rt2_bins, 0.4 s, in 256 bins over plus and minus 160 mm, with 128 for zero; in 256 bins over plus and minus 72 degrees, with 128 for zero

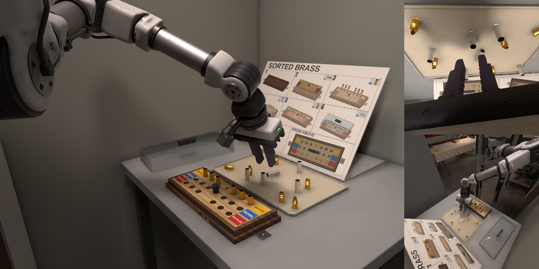R 718 -141 75, 41 -7 -91, 17 98 0, 22. Base. Camera 73 -390 374, 79 52 -32, 53 -84 -6

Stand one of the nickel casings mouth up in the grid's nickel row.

0 161 134 118 125 114 86 204 128 128 128
